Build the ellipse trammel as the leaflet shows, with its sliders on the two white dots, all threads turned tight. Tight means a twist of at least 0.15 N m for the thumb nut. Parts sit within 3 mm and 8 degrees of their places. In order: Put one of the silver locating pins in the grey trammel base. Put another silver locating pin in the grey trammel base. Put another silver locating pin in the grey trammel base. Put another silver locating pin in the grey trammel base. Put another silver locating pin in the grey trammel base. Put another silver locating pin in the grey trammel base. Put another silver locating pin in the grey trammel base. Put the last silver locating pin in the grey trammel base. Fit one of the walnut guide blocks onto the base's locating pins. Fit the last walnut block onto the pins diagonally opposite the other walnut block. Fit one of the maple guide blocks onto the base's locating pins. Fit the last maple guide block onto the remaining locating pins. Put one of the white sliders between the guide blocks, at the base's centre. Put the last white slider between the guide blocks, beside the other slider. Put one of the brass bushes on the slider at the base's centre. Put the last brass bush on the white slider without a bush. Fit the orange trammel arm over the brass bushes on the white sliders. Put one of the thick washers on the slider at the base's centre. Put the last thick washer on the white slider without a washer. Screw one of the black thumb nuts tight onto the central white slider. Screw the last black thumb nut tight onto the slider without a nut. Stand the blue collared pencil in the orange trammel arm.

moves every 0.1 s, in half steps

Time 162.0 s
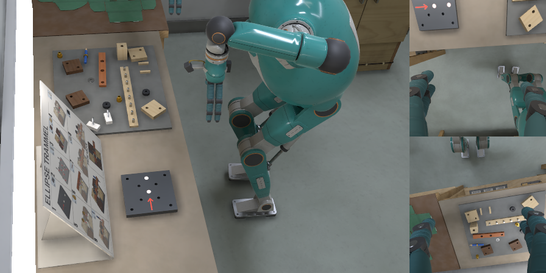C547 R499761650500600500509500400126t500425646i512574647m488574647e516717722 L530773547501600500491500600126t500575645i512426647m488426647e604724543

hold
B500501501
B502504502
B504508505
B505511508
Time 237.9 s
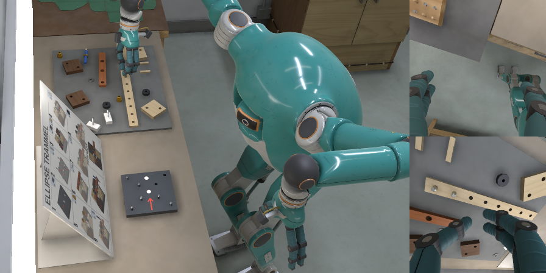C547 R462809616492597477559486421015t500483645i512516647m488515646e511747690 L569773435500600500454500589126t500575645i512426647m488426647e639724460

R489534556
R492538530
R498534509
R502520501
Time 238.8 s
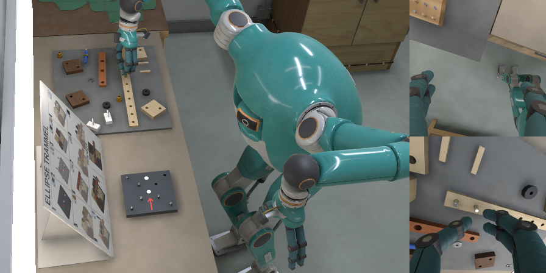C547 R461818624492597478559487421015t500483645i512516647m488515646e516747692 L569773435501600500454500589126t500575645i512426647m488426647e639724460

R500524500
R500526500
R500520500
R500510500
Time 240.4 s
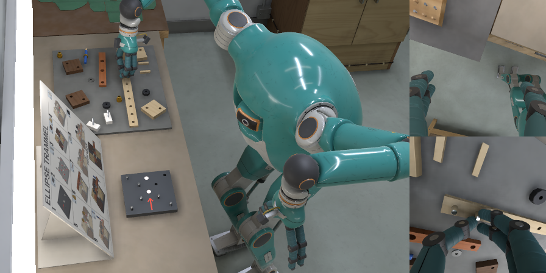C547 R461823624492597478559487421000t500491645i512509647m488506646e514747691 L569773435501600500454500589126t500575645i512426647m488426647e639724460

Rt500504499i500494498
hold
hold
hold
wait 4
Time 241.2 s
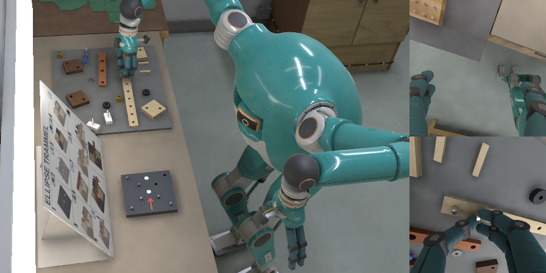C547 R461823624492597478559487421000t500491645i512509647m488504645e514747691 L569773435501600500454500589126t500575645i512426647m488426647e639724460

R500490500
R501480498
R504466493t500502499i500493497
R507456482
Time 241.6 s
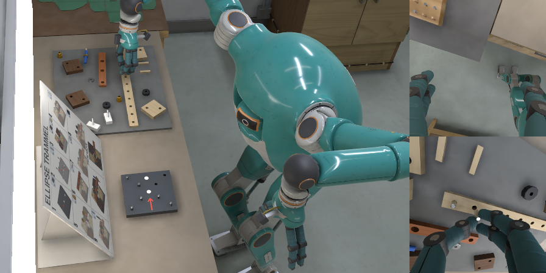C547 R461817623492597478559487421000t500491645i512509647m488504645e515747692 L569773435501600500454500589126t500575645i512426647m488426647e639724460

R515458458
R525468431i500494498
R533482412
R536492402
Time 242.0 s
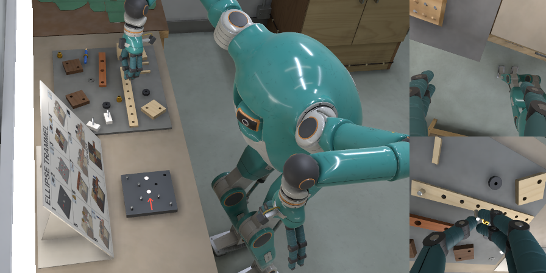C547 R467811607492597478559487421000t500491645i512509647m488504645e508746688 L569773435501600500454500589126t500575645i512426647m488426647e639724460

R538498398498500499500
R536498399
R536498399e426488426
R539498399498500499500
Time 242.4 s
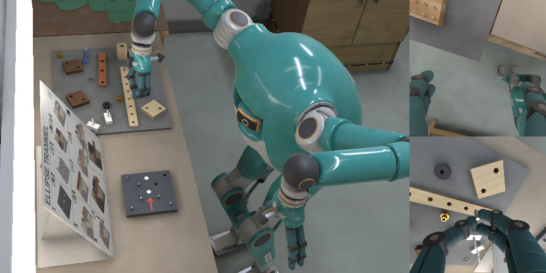C547 R476811584492597477559486421000t500491645i512509647m488504645e491744674 L569773435501600500454500589126t500575645i512426647m488426647e639724460

R539498399
R536498399
R536498399498500499500
R538498398e456486388
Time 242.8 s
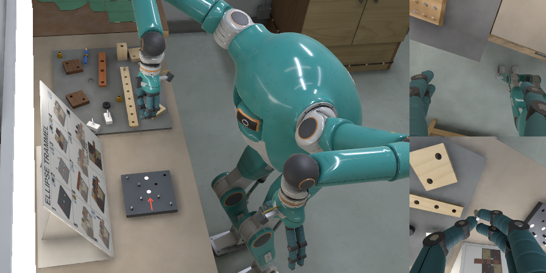C547 R483811565493597477559486421000t500491645i512509647m488504645e477742652 L569773435501600500454500589126t500575645i512426647m488426647e639724460

R538496398498500499500e467486385
R538498401e477490385
R538498401498500499500e486496388
R536498399e494496390
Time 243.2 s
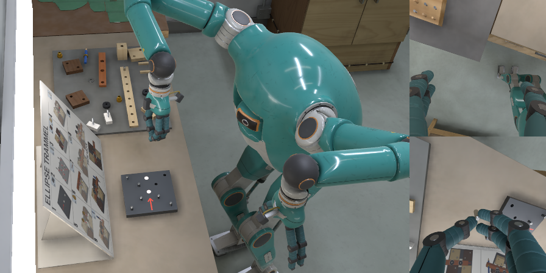C547 R492810539494597477559485421000t500491645i512509647m488504645e472739626 L569773435501600500454500589126t500575645i512426647m488426647e639724460

R536504402498500499500e502500393
R534510408e507504403
R527524428498500499500
R519538450
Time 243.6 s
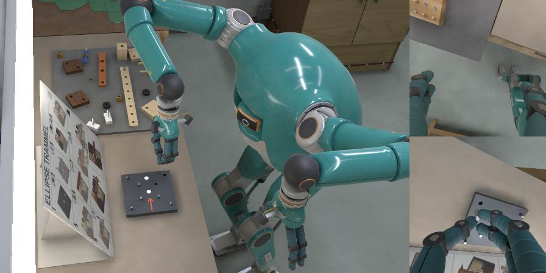C547 R499814521495597477559484420000t500491645i512509647m488504645e473741604 L569773435501600500454500589126t500575645i512426647m488426647e639724460

R509540474
R502532491497500500500
R499518502i500493497
hold
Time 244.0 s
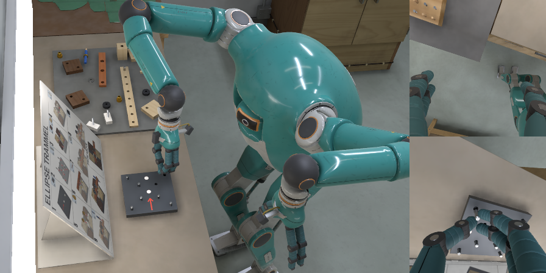C547 R500820519495597476559484421000t500491645i512508647m488504645e472745599 L569773435501600500454500589126t500575645i512426647m488426647e639724460

R500500500
Ri500494497
hold
hold
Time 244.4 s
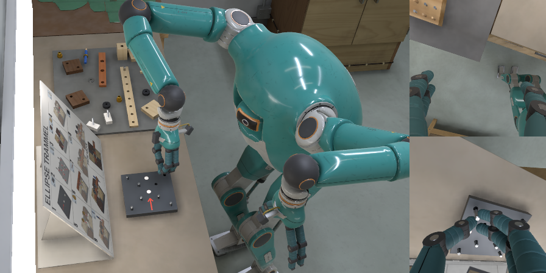C547 R500820519495597476559483421000t500491646i512508647m488504645e472745600 L569773435501600500454500589126t500575645i512426647m488426647e639724460

R500502500
R501506498
hold
hold
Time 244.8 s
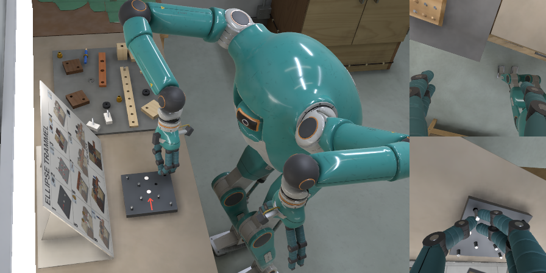C547 R500820519495597476559483421000t500491646i512508647m488504645e472745599 L569773435501600500454500589126t500575645i512426647m488426647e639724460

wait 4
R500502500
R502506501
R502508501
R500506500
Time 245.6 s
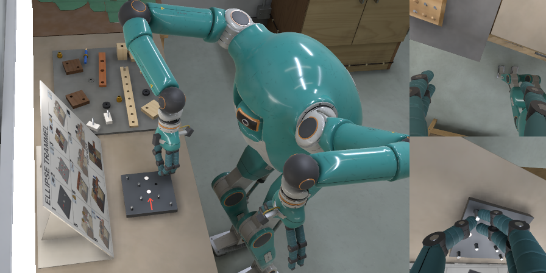C547 R500822519495597476559483421000t500491646i512508647m488504645e472746599 L569773435501600500454500589126t500575645i512426647m488426647e639724460

R500506500
hold
hold
hold
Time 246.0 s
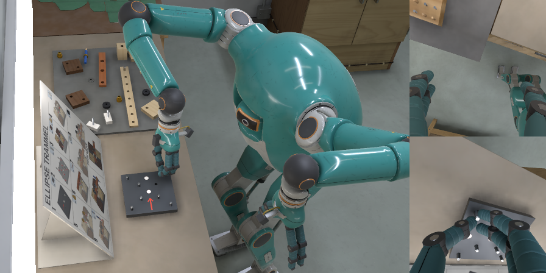C547 R500822519495597476559483421000t500491646i512508647m488504645e472746599 L569773435501600500454500589126t500575645i512426647m488426647e639724460

hold
hold
R500504500
R500506500t500502499i500495498
R500506500t500501500i500498500
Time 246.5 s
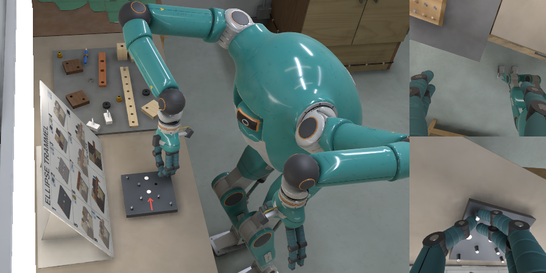C547 R500823519495597476559483421000t500490646i512508647m488504645e472747599 L569773435501600500454500589126t500575645i512426647m488426647e639724460

Rt500499500i500501500m500501500
Rt500498500i500502500m500503500
Rt500496500i500503499m500504500
Rt500495500i500504499m500505500
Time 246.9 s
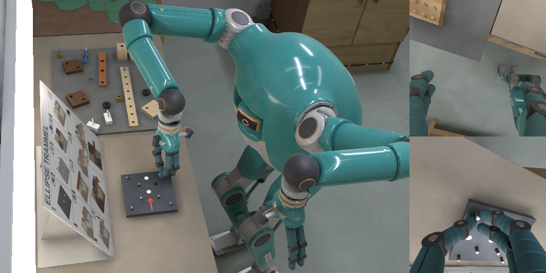C547 R500823519495597476559483421002t500489645i512511647m488506645e472747599 L569773435501600500454500589126t500575645i512426647m488426647e639724460

Rt500492500i500506499m500508500
Rt500492500m500507501
Rt500492500i500503500m500506501
Rt500494501
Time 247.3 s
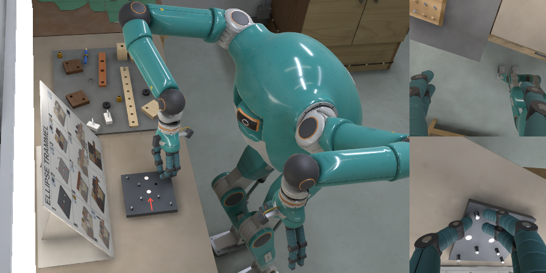C547 R500823519495597476559483421015t500483644i512516646m488514646e472747599 L569773435501600500454500589126t500575645i512426647m488426647e639724460

hold
hold
R500482500
R499464504t500497502
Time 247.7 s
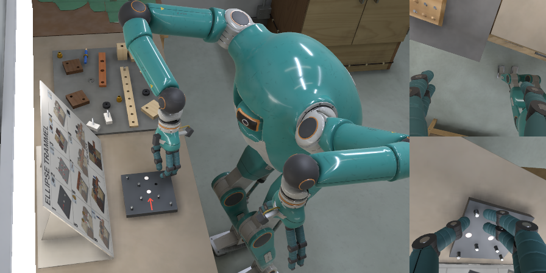C547 R500820519495597476559484421019t500479645i512516646m488515646e472746599 L569773435501600500454500589126t500575645i512426647m488426647e639724460

R492454522t500502500e502470528
R482454545t500504500e497468556
R473464572e493476581
R467478590502500501500
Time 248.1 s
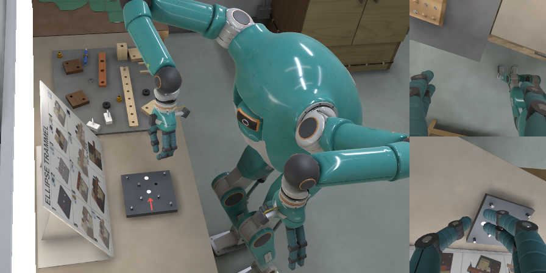C547 R496812531495597476559484421016t500482646i512516646m488515646e472740611 L569773435500600500454500589126t500575645i512426647m488426647e639724460

R464490601
R462496602
R464498603
R464496603502500501500e527500616
